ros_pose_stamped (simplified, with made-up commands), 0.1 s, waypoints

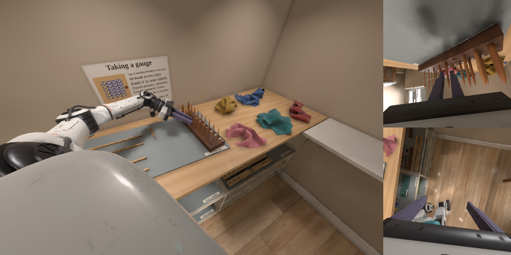R 274 -280 331, 15 3 -99, -29 -95 -8, 128. L 543 445 102, 55 -67 -50, 78 63 0, 18. Base. Head 42 41. Camera 132 57 545, 56 51 -66, 67 -74 0
right_pose: {position: {x: 0.2743, y: -0.2798, z: 0.3309}, orientation: {x: -0.986, y: 0.151, z: -0.070, w: 0.028}}
right_gripper: {position: 0.1280}
left_pose: {position: {x: 0.5427, y: 0.4452, z: 0.1021}, orientation: {x: 0.373, y: 0.781, z: -0.216, w: 0.453}}
left_gripper: {position: 0.0178}
base: {forward: 0.0000, left: 0.0000, turn_left: 0.000}
head: {pan: 0.740, tilt: 0.719}

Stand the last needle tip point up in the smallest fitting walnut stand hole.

right_pose: {position: {x: 0.2746, y: -0.2801, z: 0.3310}, orientation: {x: -0.986, y: 0.147, z: -0.068, w: 0.025}}
left_pose: {position: {x: 0.5335, y: 0.4570, z: 0.1123}, orientation: {x: 0.379, y: 0.779, z: -0.216, w: 0.450}}
head: {pan: 0.738, tilt: 0.720}
